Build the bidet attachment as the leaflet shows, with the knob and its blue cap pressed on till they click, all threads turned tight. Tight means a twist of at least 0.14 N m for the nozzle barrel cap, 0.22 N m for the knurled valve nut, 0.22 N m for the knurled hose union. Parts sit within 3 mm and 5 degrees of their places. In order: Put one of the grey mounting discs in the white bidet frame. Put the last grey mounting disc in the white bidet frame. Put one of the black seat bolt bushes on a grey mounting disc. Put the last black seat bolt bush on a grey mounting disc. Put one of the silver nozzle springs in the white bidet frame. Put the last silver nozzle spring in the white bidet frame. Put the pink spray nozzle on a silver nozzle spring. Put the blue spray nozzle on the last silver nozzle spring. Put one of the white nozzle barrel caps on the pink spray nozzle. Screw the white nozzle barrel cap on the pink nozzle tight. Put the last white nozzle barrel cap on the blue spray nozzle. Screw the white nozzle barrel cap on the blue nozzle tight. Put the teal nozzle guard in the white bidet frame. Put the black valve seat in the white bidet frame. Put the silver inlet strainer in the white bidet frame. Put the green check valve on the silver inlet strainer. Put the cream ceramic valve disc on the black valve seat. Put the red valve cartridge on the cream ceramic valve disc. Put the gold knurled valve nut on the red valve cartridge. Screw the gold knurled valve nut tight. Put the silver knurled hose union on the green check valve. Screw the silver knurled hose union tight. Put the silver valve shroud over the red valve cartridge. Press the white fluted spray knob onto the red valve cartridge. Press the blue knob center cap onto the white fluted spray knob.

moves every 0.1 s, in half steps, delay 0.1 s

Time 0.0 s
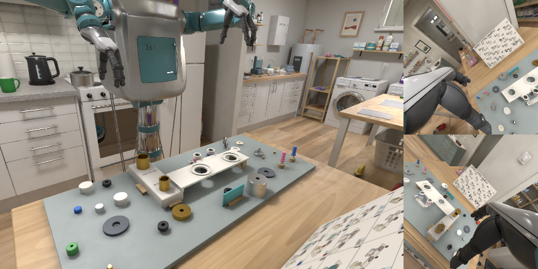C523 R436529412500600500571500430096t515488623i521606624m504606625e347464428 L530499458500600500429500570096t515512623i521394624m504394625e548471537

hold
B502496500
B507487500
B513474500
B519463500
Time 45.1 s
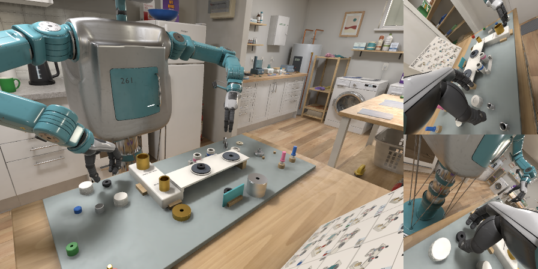C523 R433595390502600503549497587038t515520625i524573626m507573626e357522365 L532579464500600498508502600066t515494625i524413626m506413626e533519559

hold
hold
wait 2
R501508499
R501516499
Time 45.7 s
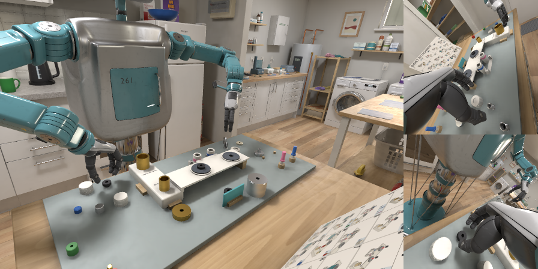C523 R433596390501600503549497587038t515520625i524573626m507573626e358523365 L532579464500600498508502600066t515494625i524413626m506413626e533519559

R501518499
R501514499
R500512500
R500512500
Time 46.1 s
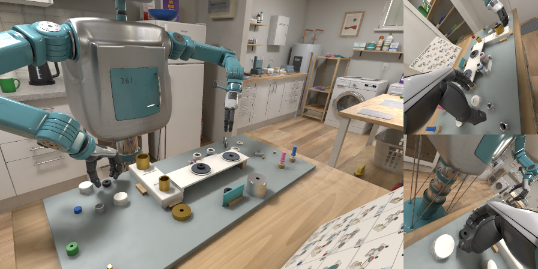C523 R434599390501600503549497587038t515520625i524573626m507573626e359524365 L532579464500600498508502600066t515494625i524413626m506413626e533519559

R500510500
R500506500
hold
hold
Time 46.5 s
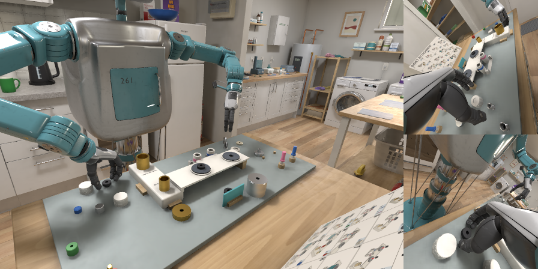C523 R434601390501600503549497587038t515520625i524573626m507573626e359525365 L532579464500600498508502600066t515494625i524413626m506413626e533519559

hold
Rt500505500i500494500m500494500
hold
Rt500505500i500494500
Rt500505500i500494500m500494500
Rt499505500i500494500m500494500
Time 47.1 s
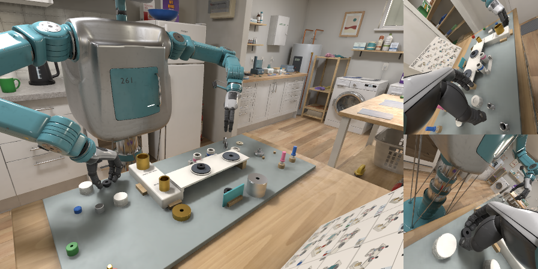C523 R434601390501600503549497587027t516525625i524567626m507568626e359525365 L532579464500600498508502600066t515494625i524413626m506413626e533519559

Rt499505500i500494500m500494500
Rt500502500i500494500m500494500
Rt500503499i500498499m500498499
Rt501508498i499497499m499497498
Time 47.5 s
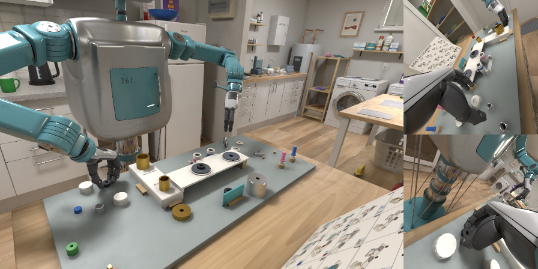C523 R434601390501600503549497587020t515527625i524562626m507562626e359525365 L532579464500600498508502600066t515494625i524413626m506413626e533519559

Rt501511497
R500494500i499497499
R500480500i499495499m500496499
R504460501500506500500i499494498m500495498
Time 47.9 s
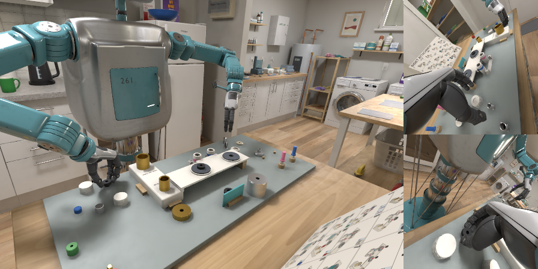C523 R434600390501600503549497587019t515529624i524563626m506563625e359525365 L532579464500600498508502600066t515494625i524413626m506413626e533519559

R510444504500512500500
R527432510500520500500
R551428518500528500500
R572434525500530500500
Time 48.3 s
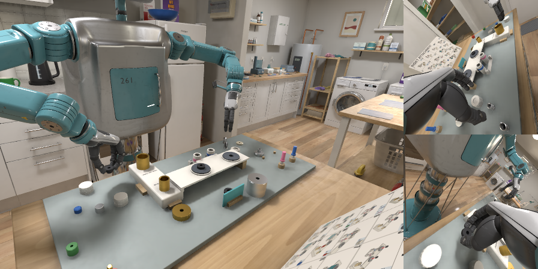C523 R438587391502600502559498581018t515528624i524562625m506562625e357521365 L531579464500600498508502600066t515494625i524413626m506413626e533519559

R584446530501530499500
R591458531501532499500e571498481
R596468533500534500500e584498483
R597474534500532500500e592502489
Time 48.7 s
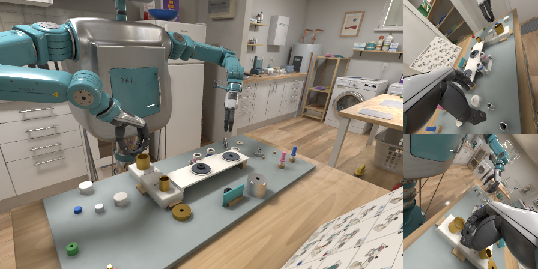C523 R456576397502600502576497565018t515528624i524562625m506562625e368520361 L532579464500600498508502600066t515494625i524413626m506413626e533519559

R598480535501532499500e592506494
R598484535501532499500
R598488535500532500500
R600492534499532499500
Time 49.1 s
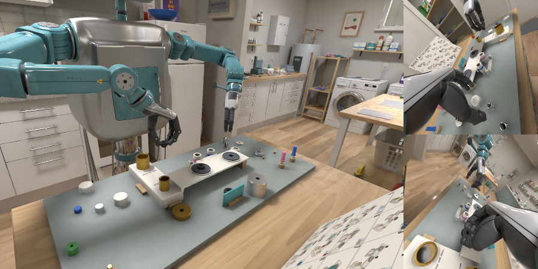C523 R475573404502600502588497547018t515528624i524562625m506562625e389521360 L532579464500600498508502600066t515494625i524413626m506413626e533519559

R600498534500534497500
R600502534500534497500
R600506534499532499500
R600510534500532500500e597510551
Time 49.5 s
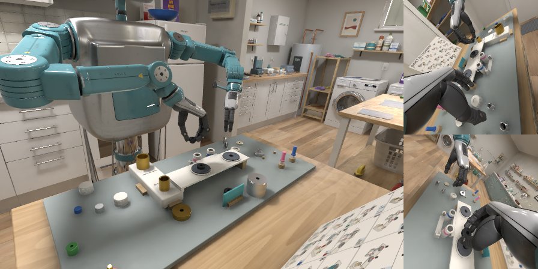C523 R500571412503600501598497522018t515528624i524562625m506562625e411524365 L532579464501600498508501600066t515494625i524413626m506413626e533519559

R599514533500532500500e594506559
R596522533499532499500
R594532534499532499500
R579544527499530499500t499509498m500496499
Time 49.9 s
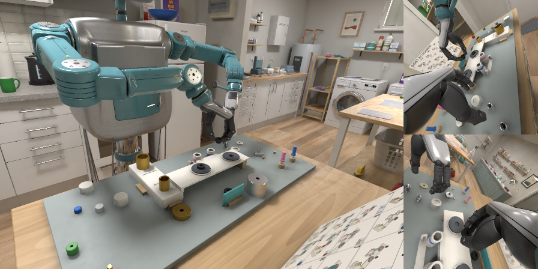C523 R519574419503600501600497501018t515528624i524562625m506562625e432526378 L532579464501600498508502600066t515494625i524413626m506413626e533519559

R552552516499524499500
R527548507499516499500
R510534502
R501520499
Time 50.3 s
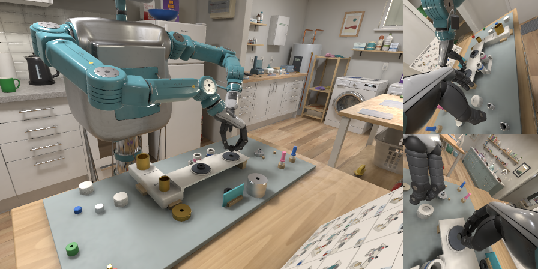C523 R532584423503600499599497483019t514528624i524562625m506562626e442531391 L532579464500600498508502600066t515494625i524413626m506413626e533519559

R499508499500500500500
hold
hold
Rt502509498
hold
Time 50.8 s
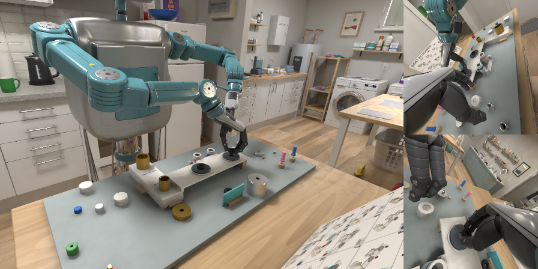C523 R532586423503600500599497483019t514528624i524561625m506562626e442532391 L532579464500600498508502600066t515494625i524413626m506413626e533519559

hold
hold
R500502500
R501506501
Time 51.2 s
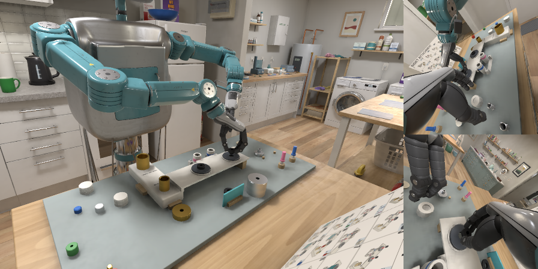C523 R531586423503600499599497483019t515528624i524562625m506562626e442532391 L532579464500600498508502600066t515494625i524413626m506413626e533519559

R503508503
R501508501
R500508500
R500508500
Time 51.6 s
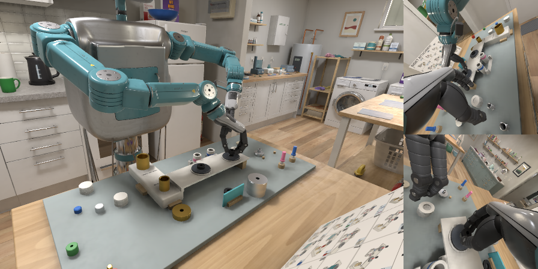C523 R532587423503600499599497483019t515528624i524562625m506562626e442533392 L532579464500600498508502600066t515494625i524413626m506413626e533519559

R500506500
R500504500
R500504500
R500504500
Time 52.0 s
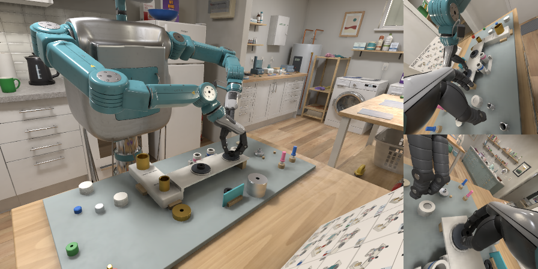C523 R532588423503600499599497483019t515528624i524562625m506562626e442534392 L532579464500600498508502600066t515494625i524413626m506413626e533519559

R500504500
hold
hold
Rt500507499i499497499m500497499 L500520500499498501500t500497500i500501500m500503500
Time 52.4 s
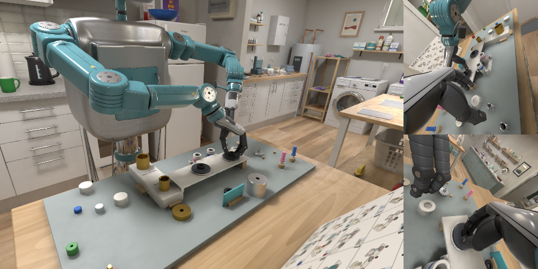C523 R532589423503600499599497483019t515528624i524562625m506562626e442534393 L532579464500600498508502600066t515494625i524413626m506413626e533519559

Rt500502500i500499500m500499500 L500542500t500492500i500507500m500508500
R500500500t500499500i500501500m500501500 L500556500499500501500t500488500i500510500m500512500
Rt500499500i500501500m500501500 L500558500496500501500t500489500i500510500m500512500
Rt500498500i500502500m500502500 L500544500t500490500i500512500m500511500
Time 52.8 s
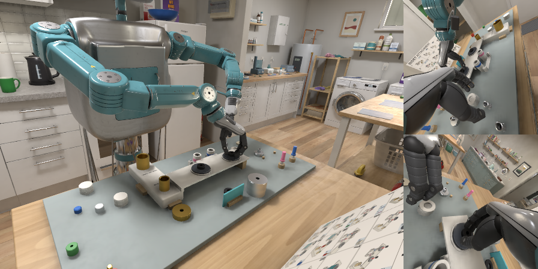C523 R532589423503600499599497483020t515527625i524562626m506563626e442534393 L532587464499600498508502600053t515487625i524419626m506420626e533522558

Rt500497500i500502500m500503500 L499524501t500492500i500506500m500506500
R500496500t500494500i500507500m500507500 L500510500t500497500i500506500m500504500
R500492500t500488500i500512500m500512500 Lt500497500
R496480499t500489500i500513500m500512500 Lt500498499i500504499m500503499
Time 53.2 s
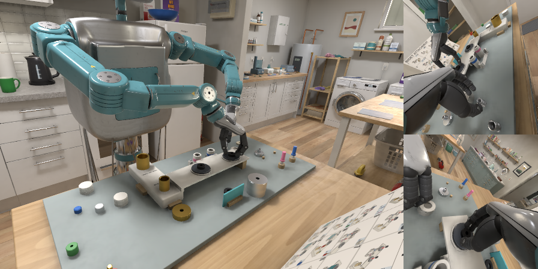C523 R532589423503600499599497483027t515524625i524566626m506566626e442534393 L531593464499600496508504600033t516477625i524429626m506430626e532524558

R489472494t500494500e495482483 Lt499498500i500501500m500501500
R471472481500498500500e479482464
R448476467500496500500e458488446
R431480455501496501500e442492434
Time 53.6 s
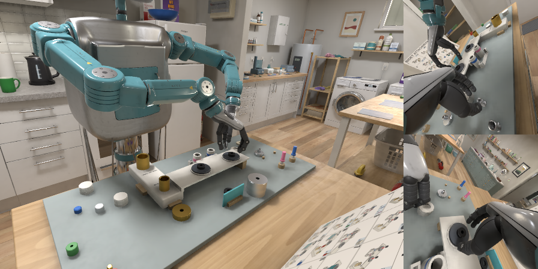C523 R529584421503600499599497484048t515515625i524578626m506578626e440531388 L532593464499600496508504600029t515475624i524431626m506432625e532524558

R420482449501496501500e430492431
R415486446500494503500e422490434
R416486445499494501500e417486441
R416488445501494501500
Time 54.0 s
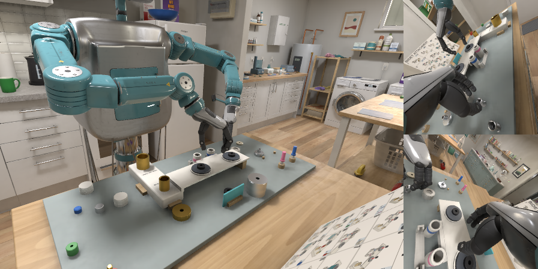C523 R512580411503600500599497487048t515515625i524578626m506578626e425529374 L531593464499600496508504600029t515475625i524431626m506431626e532524558

R413492445501494501500
R413494445500494503500
R415492446500494503500
R416494445
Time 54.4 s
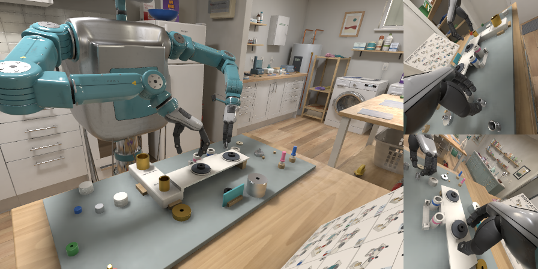C523 R493578399503600500600497491048t515515625i524578626m506578626e404527364 L531593464499600496508504600029t515475625i524431626m506431626e532524558

R415496444501496501500e400476483
R413498445501494501500e398470490
R415498446500494500500
R415500446499494501500
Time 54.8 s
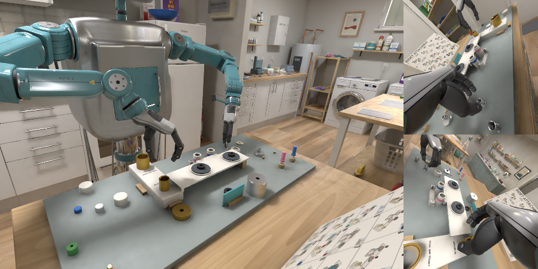C523 R474576387502600500600498495048t515515625i524578626m506578626e382522360 L531593464499600496508504600029t515475625i524431626m506431626e532524558

R417504446500494503500
R426508452
R438510459501498501500
R457512472
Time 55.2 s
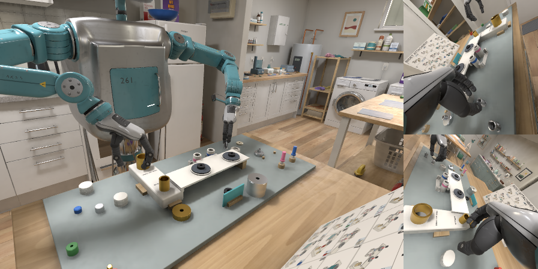C523 R457577376502600500600498499048t515515625i524578626m506578626e361517363 L531593464499600496508504600029t515475625i524431626m506431626e532524558

R475514483500498500500
R489510491
hold
hold
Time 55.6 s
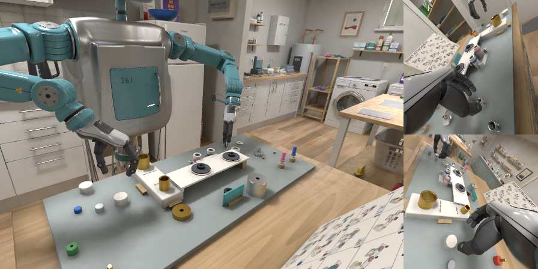C523 R450579372502600500600498500048t515515625i524578626m506578626e355516365 L531593464499600496508504600029t515475625i524431626m506431626e532524558

hold
hold
L500510500
L500518500
L500520500
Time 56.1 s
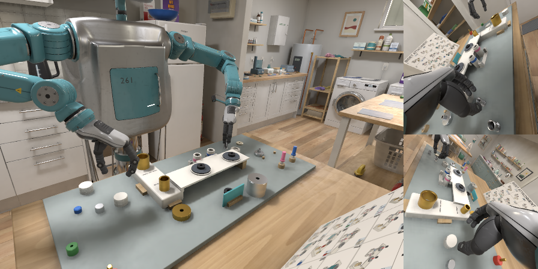C523 R450579372502600500600498500048t515515625i524578626m506578626e355516365 L531595464499600496508504600029t515475625i524431626m506431626e532524558

L501518501
L501516501
L500514500
L500510500
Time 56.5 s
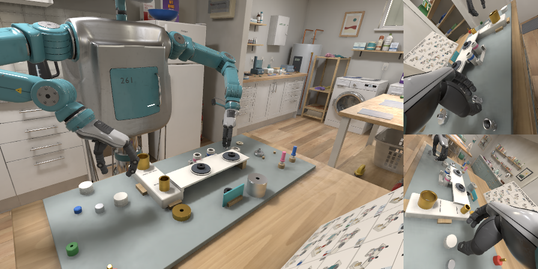C523 R450579372502600500600498500048t515515625i524578626m506578626e355516365 L532598464499600496508504600029t515475625i524431626m506431626e532526557

hold
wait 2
Lt500494500i500507500m500506500
hold
Li500507500m500506500
